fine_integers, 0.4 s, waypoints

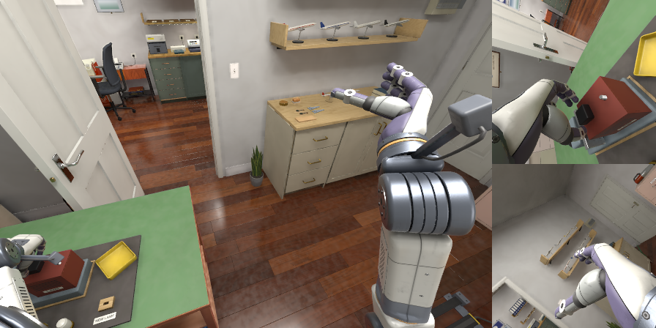R 540 -68 665, 73 66 17, 63 -75 20, 96, tips 15 -12 123, 21 106 124, 4 106 125, -13 107 122, -28 104 102. L 207 713 176, -25 38 -89, -84 -55 0, 48, tips 15 -15 124, 24 -78 125, 6 -78 125, -10 -40 66, -21 -39 59. Base. Camera 132 25 778, 74 23 -63, 30 -96 0
54022,-6821,66471,-15988,-8161,-20622,9600,1493,-1203,12306,2112,10566,12424,394,10634,12532,-1255,10669,12162,-2814,10437,10222,20708,71311,17581,-25170,13560,5995,4754,1507,-1545,12428,2387,-7789,12507,599,-7809,12520,-974,-4037,6627,-2107,-3917,5922,0,0,0

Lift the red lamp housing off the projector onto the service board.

54036,-6820,66493,-15984,-8159,-20622,9600,1492,-1200,12307,2113,10563,12425,393,10631,12533,-1256,10666,12164,-2815,10435,10224,20696,71308,15637,-25131,13585,6016,4758,1518,-1496,12423,2391,-7794,12504,594,-7790,12488,-975,-4043,6591,-2162,-3919,5874,-10,11,1
